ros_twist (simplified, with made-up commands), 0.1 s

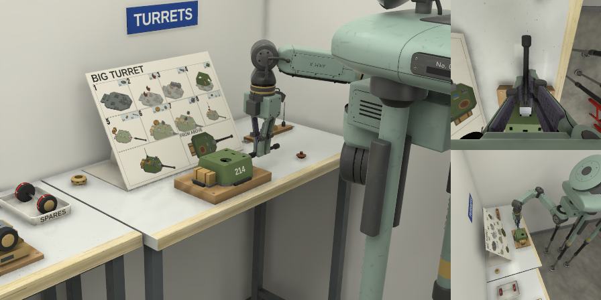R 631 -76 61, 0 0 -100, -99 -12 0, 9. Base. Camera -461 989 612, 71 -61 -34, -65 -76 2

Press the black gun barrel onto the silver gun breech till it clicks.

twist: {linear: {x: -0.008, y: 0.003, z: -0.001}, angular: {x: 0.00, y: 0.00, z: 0.00}}
gripper: {position: 0.000}
cmd_vel: {linear: {x: 0.000, y: 0.000}, angular: {z: 0.00}}
